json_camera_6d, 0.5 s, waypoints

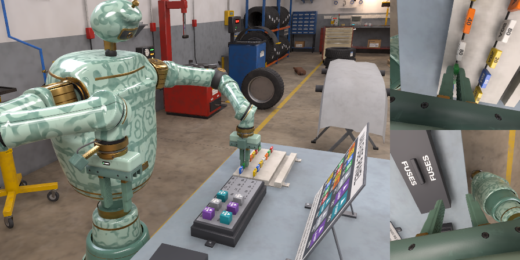R -170 161 772, 2 94 33, -92 -11 37, 40. L 196 131 1383, 3 95 32, 90 12 -43, 7. Base. Camera 618, -3 -95 -32
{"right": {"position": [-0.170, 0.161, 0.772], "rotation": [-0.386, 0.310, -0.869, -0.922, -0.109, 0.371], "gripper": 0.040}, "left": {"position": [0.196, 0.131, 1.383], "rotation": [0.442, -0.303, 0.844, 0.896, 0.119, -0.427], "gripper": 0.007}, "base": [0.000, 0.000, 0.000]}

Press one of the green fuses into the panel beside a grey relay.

{"right": {"position": [-0.169, 0.161, 0.772], "rotation": [-0.373, 0.306, -0.876, -0.928, -0.105, 0.358], "gripper": 0.040}, "left": {"position": [0.194, 0.078, 1.323], "rotation": [0.435, -0.311, 0.845, 0.900, 0.123, -0.418], "gripper": 0.000}, "base": [0.000, 0.000, -0.001]}
